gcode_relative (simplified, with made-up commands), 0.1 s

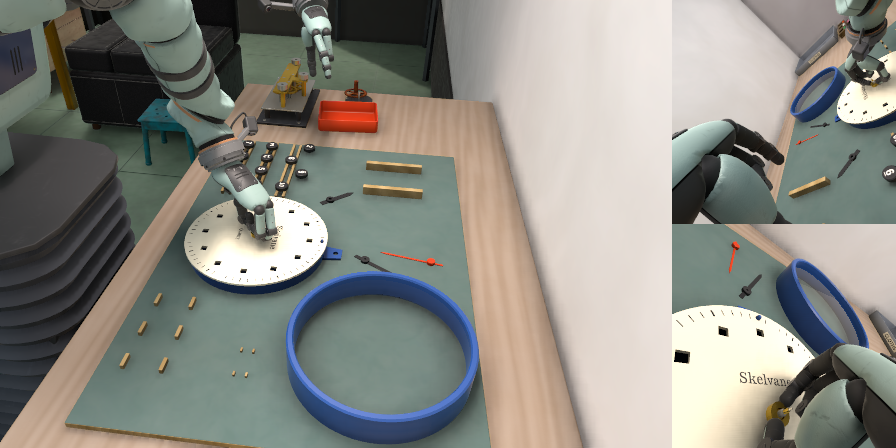R 443 -1 33, 1 -1 -100, 74 -67 2, 6, tips 14 25 91, 15 51 92, 5 37 62. L 491 310 171, 15 -27 -95, -45 84 -31, 48, tips 13 2 104, 13 -80 105, 5 -36 62. Base. Camera 622 -597 520, -8 79 -60, 99 12 3

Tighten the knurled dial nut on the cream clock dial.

T1 G91 G1 X0.0 Y0.0 Z0.0 A0.2 B0.0 C-5.5 S5.0
T1 M100 (thumb) -0.1 1.0 -1.4
T1 M100 (index) 0.5 -1.1 -1.0
